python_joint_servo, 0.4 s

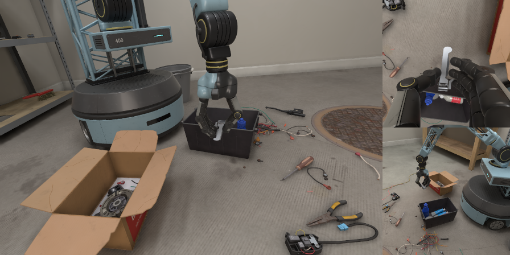R joints -5 54 -10 101 19 28 127, 722 -26 242, -1 0 -100, -81 -59 1, 16, tips 0 -24 176, 30 17 178, 0 16 178, -30 27 178. Torso joints 11. Camera 1108 -442 532, -70 55 -45, 65 75 -9
arm.servo_j([-0.095, 0.940, -0.180, 1.760, 0.326, 0.482, 2.208])
arm.gripper.move(0.016)
arm.move_thumb(0.000, -0.024, 0.176)
arm.move_index(0.030, 0.017, 0.178)
arm.move_middle(0.000, 0.016, 0.178)
arm.move_ring(-0.030, 0.027, 0.178)
torso.move(0.011)

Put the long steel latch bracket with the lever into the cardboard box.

arm.servo_j([0.074, 0.922, -0.197, 1.814, 0.361, 0.489, 2.132])
arm.gripper.move(0.001)
arm.move_thumb(0.000, -0.011, 0.171)
arm.move_index(0.030, 0.011, 0.176)
arm.move_middle(0.000, 0.009, 0.176)
arm.move_ring(-0.030, 0.019, 0.176)
